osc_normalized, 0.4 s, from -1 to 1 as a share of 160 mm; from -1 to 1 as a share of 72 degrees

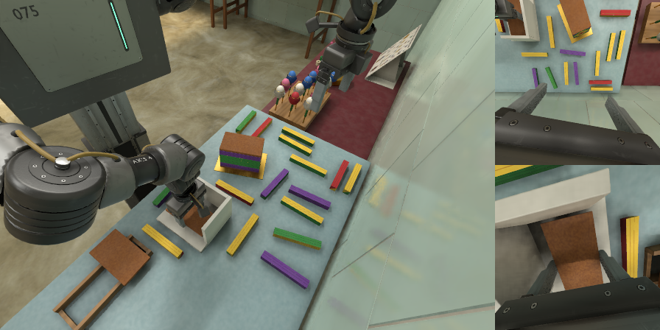R 368 25 52, 0 0 -100, 22 -98 0, 76. L 514 371 412, 0 0 -100, 0 100 0, 110. Base. Camera 708 -108 741, -41 45 -79, 69 72 5

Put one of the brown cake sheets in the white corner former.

[0.012, 0.035, -0.115, 0.000, 0.000, 0.000, -0.36, 0.000, 0.000, 0.000, 0.000, 0.000, 0.000, -1.00, 0.000, 0.000, 0.000]
